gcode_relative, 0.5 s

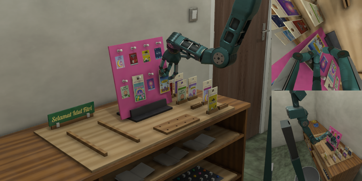R 569 -52 197, 37 -3 -93, -40 90 -18, 13, tips 0 -9 152, 24 14 153, -8 4 153. Base. Camera -566 1298 676, 68 -67 -30, -71 -70 -4

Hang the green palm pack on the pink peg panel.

G91 G1 X3.0 Y-1.7 Z-1.5 A0.0 B0.0 C0.0 S12.0
